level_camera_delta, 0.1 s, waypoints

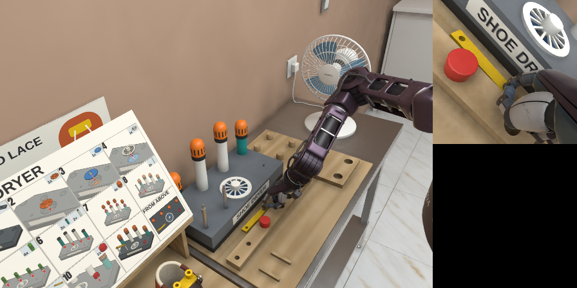R 138 759 723, 15 98 -10, -83 18 53, 0, tips 28 65 79, 25 92 102, 4 34 54, -9 32 50, -19 32 46. Base. Camera 794, -4 57 82, 100 8 0

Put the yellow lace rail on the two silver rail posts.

R509501518499501498500t500501500i498499500m500499500r500500500l500500500 B500500500
